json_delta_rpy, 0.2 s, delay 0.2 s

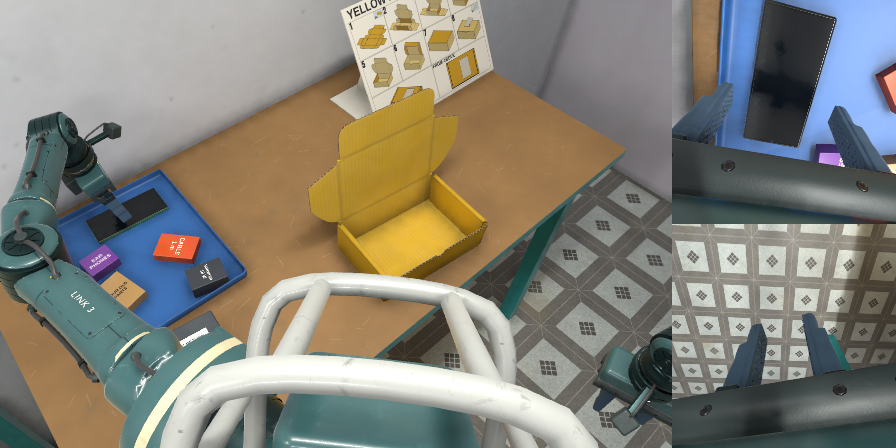R 430 -194 95, 2 0 -100, -2 100 0, 35. L 292 764 65, 19 -4 -98, -30 -95 -2, 91. Base. Camera -32 -23 879, 51 37 -78, 58 -82 -1

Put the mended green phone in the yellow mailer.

{"left": {"position": {"x": 2.4, "y": -0.3, "z": -13.1}}}
